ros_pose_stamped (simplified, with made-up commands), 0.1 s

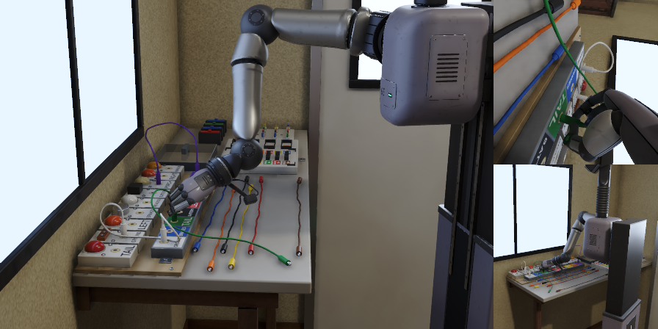R 538 -120 41, 67 -33 -66, 53 84 12, 0, tips 12 32 90, 15 50 92, 5 38 53, -9 36 47. Base. Camera 586 1248 543, -14 -95 -28, -99 15 0
pose: {position: {x: 0.5380, y: -0.1195, z: 0.0414}, orientation: {x: 0.274, y: 0.869, z: -0.059, w: 0.407}}
gripper: {position: 0.0000}
thumb: {thumb_x: 0.0123, thumb_y: 0.0318, thumb_z: 0.0897}
index: {index_x: 0.0150, index_y: 0.0500, index_z: 0.0920}
middle: {middle_x: 0.0054, middle_y: 0.0379, middle_z: 0.0528}
ring: {ring_x: -0.0091, ring_y: 0.0360, ring_z: 0.0471}
base: {forward: 0.0000, left: 0.0000, turn_left: 0.000}

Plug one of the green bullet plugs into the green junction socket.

pose: {position: {x: 0.5363, y: -0.1204, z: 0.0339}, orientation: {x: 0.280, y: 0.868, z: -0.047, w: 0.407}}
thumb: {thumb_x: 0.0181, thumb_y: 0.0542, thumb_z: 0.0728}
index: {index_x: 0.0201, index_y: 0.0276, index_z: 0.0745}
middle: {middle_x: 0.0055, middle_y: 0.0377, middle_z: 0.0530}
ring: {ring_x: -0.0091, ring_y: 0.0360, ring_z: 0.0464}
